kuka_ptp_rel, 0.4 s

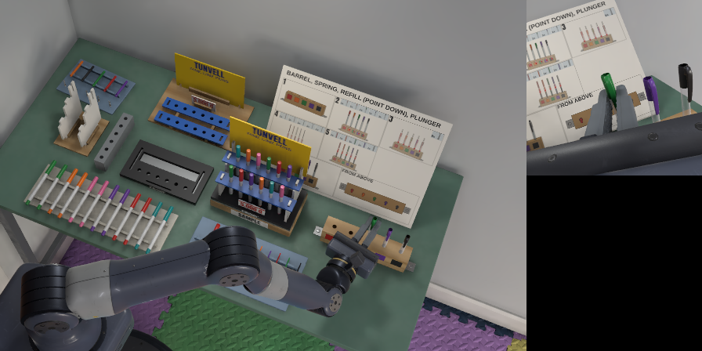R joints 58 77 61 124 64 33, 567 -508 129, 98 -18 -1, -18 -98 0, 9. Torso joints 517. Base. Camera -286 -540 1689, 48 17 -86, 41 -91 4

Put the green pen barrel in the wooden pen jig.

PTP_REL {A1 -0.04, A2 2.09, A3 -1.21, A4 0.39, A5 0.48, A6 -0.83}
GRIP(0.0)
